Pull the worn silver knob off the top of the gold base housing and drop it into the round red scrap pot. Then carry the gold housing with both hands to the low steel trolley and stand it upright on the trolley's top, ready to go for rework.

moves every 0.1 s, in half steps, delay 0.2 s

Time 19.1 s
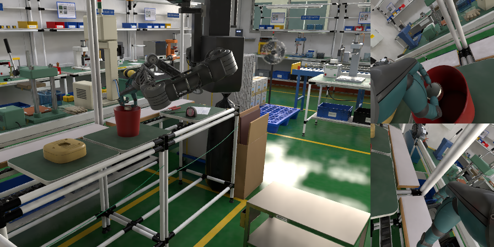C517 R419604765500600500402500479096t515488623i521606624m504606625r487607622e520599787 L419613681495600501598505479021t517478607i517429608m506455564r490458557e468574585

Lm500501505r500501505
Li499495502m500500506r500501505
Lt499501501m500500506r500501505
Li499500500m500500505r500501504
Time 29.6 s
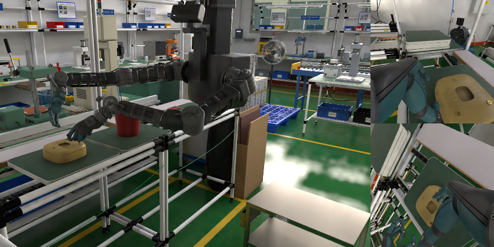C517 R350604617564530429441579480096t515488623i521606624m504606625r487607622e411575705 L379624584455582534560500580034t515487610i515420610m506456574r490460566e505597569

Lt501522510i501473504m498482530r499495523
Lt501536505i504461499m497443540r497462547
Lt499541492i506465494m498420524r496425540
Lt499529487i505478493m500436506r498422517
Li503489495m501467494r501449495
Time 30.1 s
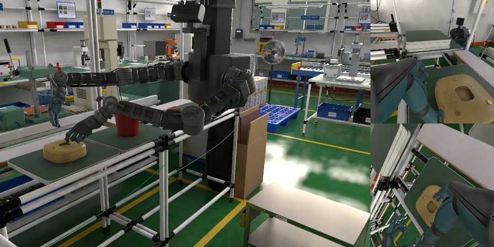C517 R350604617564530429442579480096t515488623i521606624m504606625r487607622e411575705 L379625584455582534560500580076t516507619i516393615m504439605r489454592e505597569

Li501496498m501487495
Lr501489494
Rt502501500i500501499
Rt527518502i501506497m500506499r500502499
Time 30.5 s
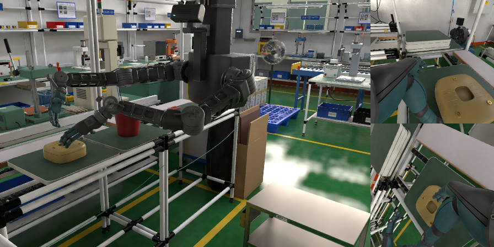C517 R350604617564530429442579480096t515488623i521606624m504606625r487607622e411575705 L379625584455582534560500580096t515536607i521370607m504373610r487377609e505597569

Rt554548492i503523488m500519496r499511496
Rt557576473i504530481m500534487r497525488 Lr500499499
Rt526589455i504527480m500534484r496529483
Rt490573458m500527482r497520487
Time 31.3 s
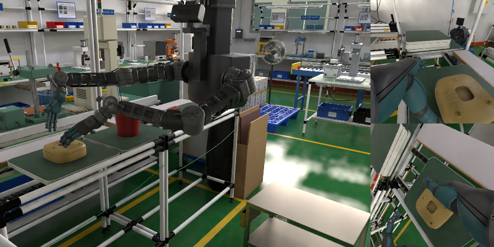C517 R350604617564530429442579480033t564598577i526640601m504651605r483638604e411575705 L379625584455582534559500580096t515536606i521370607m504370609r488369604e505597569

R501538494t496501501m500501499 L494536501
R504562493500498500500t498501500 L489558502t500496504i500506504m500506504r500505504
R504572491 L489568502498498500500t500496503i500506504m500505504r500506504
R507568485 L485566503r500505504
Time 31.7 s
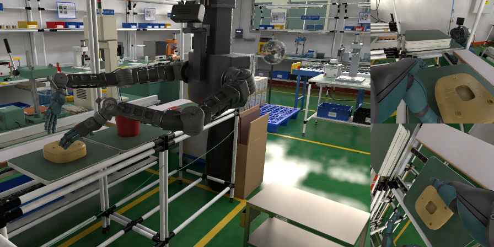C517 R350607617564530429441579480030t556604575i527643597m505653602r483644598e412577704 L378628584455582534559500580096t515533610i521374611m504374612r488373608e505598570

R517560479t501500500 L477558511t500497502
R528544475 L472546516t500497501e473494539
R534522475t499500500 L469526522t500500499m500502501e468478536
R532506476t497501500 L469508520t500501499m499500500e468470534
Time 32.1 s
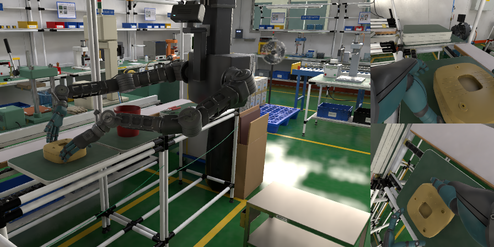C517 R352622613564530430442579480030t556604575i527643597m505654602r483644598e413583700 L375642585455583533559500581096t515529613i521379614m504379616r488378612e502601577

R527500481 L474500517t500500501m500501500e473474529
R524500485t499501500m499498503r499498502 L481500512t503495503i500502501m500502500r500505504e480482524
Rt502499500 L490500510e488490518
R517500489i498497504m498496506r497496505 Lt507497502i500503502r500505503
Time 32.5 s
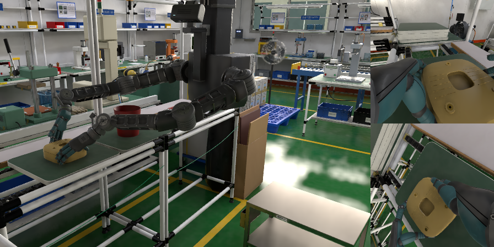C517 R357625609563531429440578481032t554604575i528646594m505657598r484648594e414586705 L369645589455583533559500580096t510532611i521380615m504379616r488379613e496596583

Rt498501500i498494507m498492509r497493509 Lt509500501i500506503
Rt499501500i498493508m497491510r497492510
Ri498493509m497490511
Ri498493509m497493509r497492509
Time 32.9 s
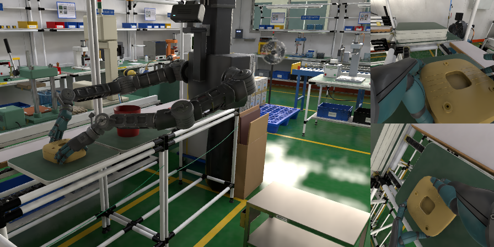C517 R358625609562533429439577482035t556604575i528648591m505659595r483650591e413586706 L368645590455583534560500580096t507528613i520378614m504381617r488384616e495595584

R517492489t501500500i498493509m498491511r497492509 L495494505500496502500e493488503
R519474490m498490511r497491510 L495478505e493478492
R521454486i499492509r498491510e495482505 L497454505t511500500e496470481
R526434485t499500500m498490511r498490511e494474511 L503434505
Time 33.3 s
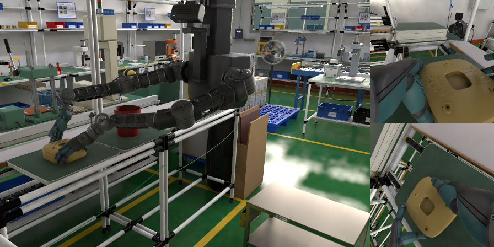C517 R357625609562533429438577482033t555604575i527646594m504657597r482648594e413586706 L368645589455583534560500580096t506528613i520379614m504381617r488385616e495594583

R539422482496498491500t501500500i499492508m498490511r498490511 L514422501500498500500t510498502i501503502
R560422476496502491500t500500499i499493507m498490511r498490510 L532422495500502500500
R580428472496506491500t501500500i499493507m498489511r498490510 L548430488500506500500
R595440467496506491500m499489511r499490510 L561442482502510500500
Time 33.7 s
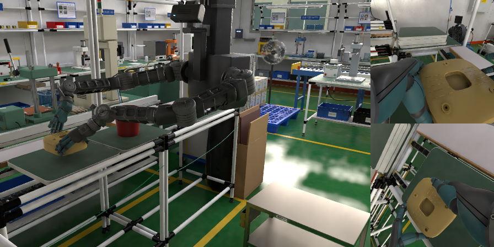C517 R360613608561533428438577483031t555604574i526644596m504655600r482646596e412581711 L371633588455583534561500580096t504527613i520379614m504381617r488385616e498589575

R604450465496506491500 L567450482500510500500
R606454464496508491500t499500500i500494507e500484529 L570456480500510498500
R606456465496508491500t500499500m499490511 L571458483500510498500
R606456465494506490500t499500500i500494506 L571460483500510500500e562488448
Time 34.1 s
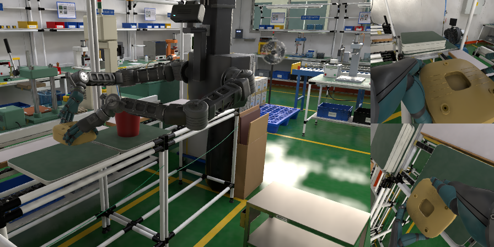C517 R375600604555533423437577488030t556604574i526643597m504654601r482645597e411578721 L384620583458583537567501574096t502526614i520377613m504381617r488385616e510588559

R608456464494506490500i500495505r500491509 L571460483500510500500e563484452
R608458462493508492500m499490510 L572458481500510500500e562484458
R606456464493508492500m499489510 L571458483500510500500e563484462
R604458465494506490500 L569462484500510500500
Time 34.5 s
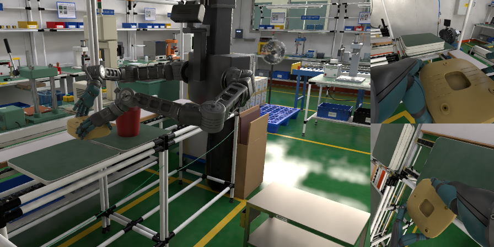C517 R394592599547533418436577494030t555604574i526643598m504654602r482645597e411573726 L401612577461582541573500568096t502526614i520377613m504381617r488385616e525586546

R597460466494504490500 L564464487500510500500
R587464468493504492500i500496504 L555468491500508498500
R567472474493502492500 L540476496500506498500
R543484481m499489511 L518488504
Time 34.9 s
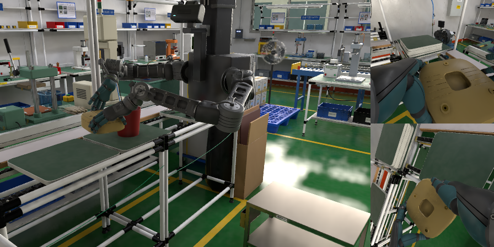C517 R412584594540533414436577500030t555604574i527643598m504654601r482645597e411570722 L417604572465582545579501561096t502526614i520377613m504381617r488385616e540583539

hold
hold
Ri500496504
B499500501
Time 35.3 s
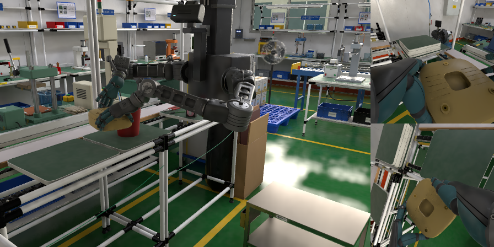C517 R419581592537533413436577503030t555604574i527643597m504654601r482645597e410568719 L423600570467582546581500558096t502526614i520377613m504381617r488385616e546581537

Ri500497504 B496499506
Rm499489512 B491497514
R517496489 B485495523
Ri500497503m499488512 B479494531
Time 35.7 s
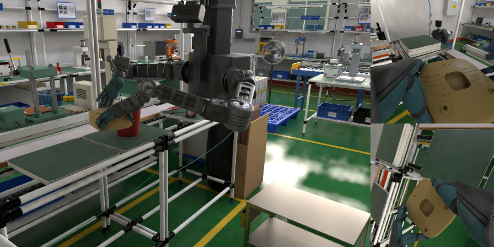C517 R419581591538533414436577502030t555604574i527643597m504654601r482645597e410568719 L424600569467582546581500558096t502526614i520377613m504381617r488385616e547581537

B474493539
B468491547
Rm499489511 B462491554
Rm499488512r499490510 B457493559
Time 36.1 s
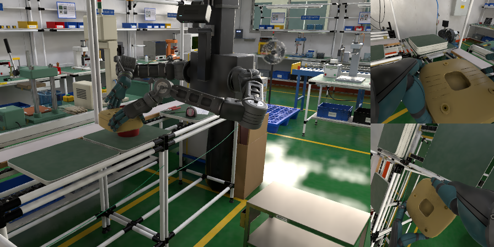C517 R432581588545533417436577496030t555604574i527643597m504654601r482645597e412568715 L439600567463582543575499566096t502526614i520377613m504381617r488385616e564581546

B451494565
B446495570
B442497574
B439501577
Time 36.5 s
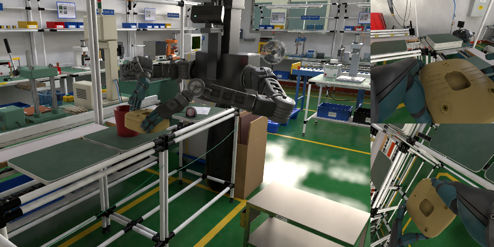C517 R461581585560534427438577485030t555604574i527643597m504654601r482645597e418568706 L472600565456582536563500578096t502526614i520377613m504381617r488385616e599581567

B437505580
Rm499487512 B435509582
B435513582
B436517581
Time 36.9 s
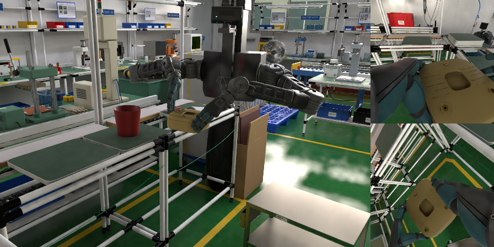C517 R504581589575534443443577471030t555604574i527643597m504654601r482645597e434568696 L519600572449582525543500590096t502526614i520377613m504381617r488385616e642581603

B438521580
B442524579
B446526576
B451527571
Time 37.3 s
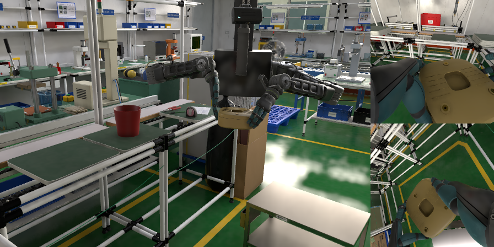C517 R555581600587534463452577458030t555604574i527643597m504654601r482645597e460568687 L573600588444582511519500598096t502526614i520377613m504381617r488385616e685581648

B457527567
Rm498487513 B462527562
B468526556
B473523549
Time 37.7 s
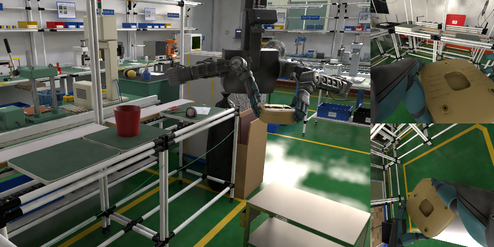C517 R595581615592534481461577449030t555604574i527643597m504654601r482645597e489568681 L616600607443582500500499600096t502526614i520377613m504381617r488385616e717581693

B478520542
B483517534
Ri500498502 B488513526
Rm499486513 B492509518
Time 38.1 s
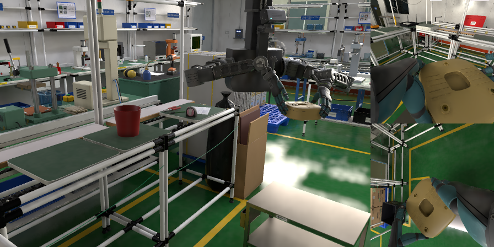C517 R632581632594534498471577443030t555604574i527643597m504654602r482645597e512568678 L654601627444582490482499598096t502526614i520377613m504381617r488385616e735581724

B496505509
hold
hold
hold
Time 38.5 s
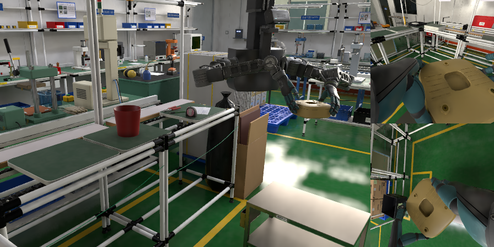C517 R643581638594534503474577442030t555604574i527643597m504654602r482645598e521568677 L665600635445582487476499597096t502526614i520377613m504381617r488385616e741581737

Rr500491509
hold
hold
hold
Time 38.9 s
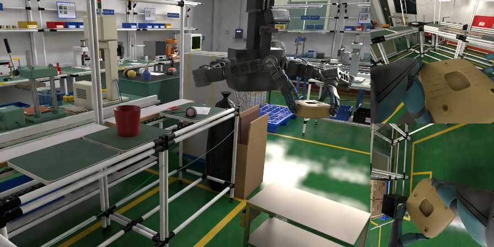C517 R643581638594534503474577442030t555604574i527643597m504654602r482645597e521568677 L665600634445582487476500597096t502526614i520377613m504381617r488385616e741581736

R510528512501496496500 L496532507
R519560525504492493500m499486513 L492564517500494500500
R525582536507490487500i500499501 L492588527500490498500
R524590540504490489500i499500500 L491594531
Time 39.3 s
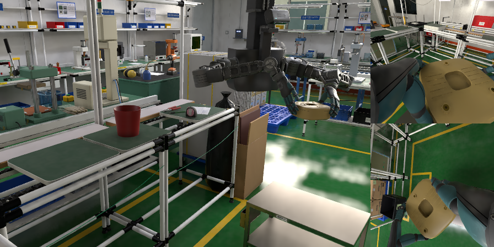C517 R643585639594535503474576441029t555604574i527642598m504652603r483643599e521569677 L666605635445582487476500597096t504526614i521377613m504381617r488385616e741582737

R526594540e498544508 L493600531500494500500e506536530
R526594540504492491500m498486513e500542508 L496602530500492500500e504536529
R526594542504490489500r499491509e502548509 L498602530e500538529
R526596542e506552511 L495602532498494500500e496540528
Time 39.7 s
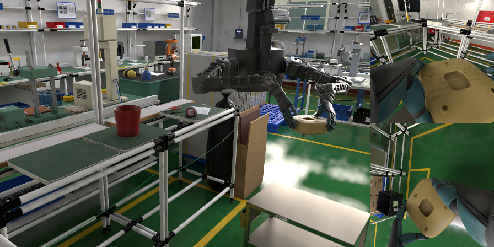C517 R645606645594534506476577440030t555604574i526643597m505654601r483645597e519577679 L667625642446583485472500596096t502526614i520377613m504381617r488385616e743590745

R526596542506492491500i500499501e508550510 L493600531498492500500
R526596542506492491500e510554512 L493600531500492500500
R526596542504492489500m498485514e514554513 L496600530
R528596543504492489500i500499502 L496598530500492500500
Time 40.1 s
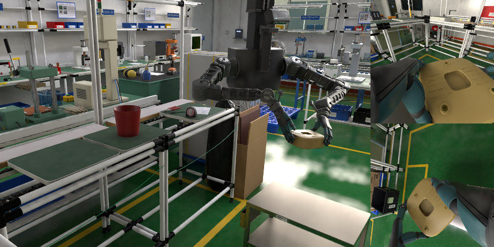C517 R646627651594534509478577440030t555604574i526643596m504654601r482645597e519586681 L669647649446583483470500595096t502526614i520377613m504381617r488385616e744597752

R528594543506490491500 L496600530
R528594543m499485515 L494600529500492500500
R528594543504492489500i501500500e520570529 L494598527
R525596544504492489500e520570533 L494598527498492500500
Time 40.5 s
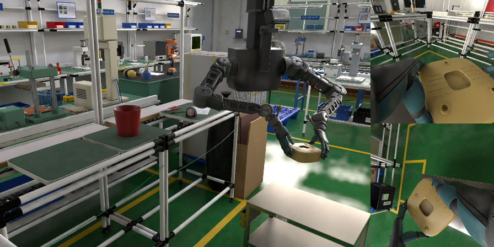C517 R648649657593534512480577439030t555604574i526644597m504654601r482645597e521597684 L671669656447583482467500594096t502526614i520377613m504381617r488385616e742605758

R527596545e523570538 L494598529498492500500
R528594543506492491500m499485514e528568541 L494596527500492500500
R528596543506492491500i500499501e531560537 L494596527500492500500
R528596543506492489500e534550530 L495598525
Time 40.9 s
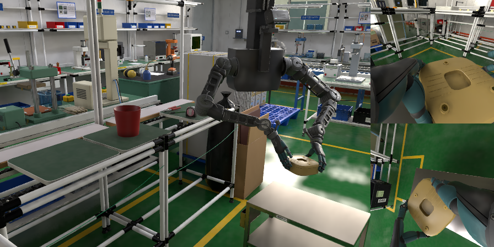C517 R650671664593534515482577438031t555604574i527644596m504654601r482645597e525611691 L673691664447583480464500593096t502525614i520377613m504381617r488385616e738614765

R527596545i499500499m499484515r500490510e537544526 L493598525498492500500
R526594542504494491500i499500500 L493596523
R527594538506492491500m499483515 L492596519498492500500
R525592534 L491594512
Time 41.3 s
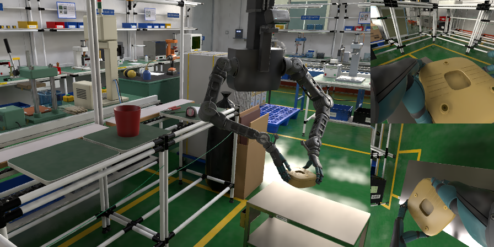C517 R651693670593534517484577438030t555604574i527644596m504654601r482645597e530622698 L674713670448583479462500592096t502525614i520377613m504381617r488385616e729624770

R525582528 L489584506
R524570523m498483515r499490509 L486572499
R522554521 L487556495
R523538517 L485540493500494502500
